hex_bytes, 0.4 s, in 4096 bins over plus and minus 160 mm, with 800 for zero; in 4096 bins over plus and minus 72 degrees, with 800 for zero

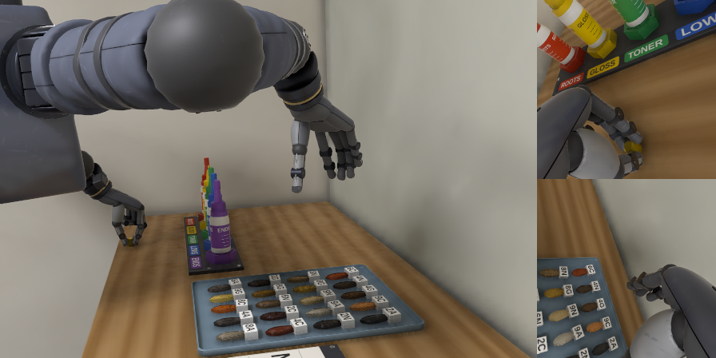R 68 158 856, 0 100 0, 57 0 82, 96, tips 15 -12 123, 21 106 124, 4 106 125, -13 107 122, -28 104 102. L -355 378 1331, 0 100 0, -84 0 -54, 6, tips 15 -34 125, 24 -54 126, 6 -55 125, -10 -40 66, -22 -39 59. Base. Camera 395, -1 18 98, 100 5 0

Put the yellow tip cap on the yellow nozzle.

80080080080080080000080080080080080080080080080080080080080080080080679F66A800800800FFF8007E17FB7FD80F7F680180C7F38017FC7C18138077D4800800800
